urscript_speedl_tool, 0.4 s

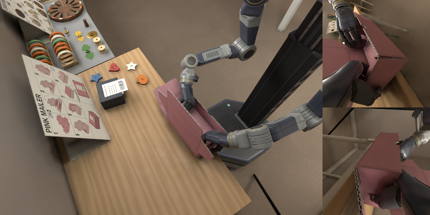R 36 797 412, -65 56 -52, 58 -8 -81, 0, tips 16 41 125, 18 54 125, 7 53 126, -11 53 122, -27 59 108. L 152 797 232, -39 83 -40, 60 -10 -80, 12, tips 15 -41 122, 21 -69 125, 4 -68 124, -12 -67 121, -27 -69 109. Base. Camera 832, -4 87 48, 100 5 0

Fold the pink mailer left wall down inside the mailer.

speedl(in_tool([0.000, 0.000, 0.000, 0.00, 0.00, 0.00]), a=5) # right
rq_move(254) # right
set_thumb([-0.002, -0.002, 0.002]) # right
set_index([0.000, 0.000, 0.000]) # right
set_middle([0.001, -0.002, -0.002]) # right
set_ring([0.000, 0.000, 0.000]) # right
set_little([0.000, 0.000, 0.000]) # right
speedl(in_tool([0.000, 0.002, -0.002, 0.00, 0.00, 0.00]), a=5) # left
rq_move(255) # left
set_thumb([-0.001, -0.003, 0.001]) # left
set_index([0.001, 0.005, -0.001]) # left
set_middle([0.001, 0.007, -0.001]) # left
set_ring([0.000, 0.005, 0.000]) # left
set_little([0.000, 0.003, 0.000]) # left
set_base([0.000, 0.000, 0.000])
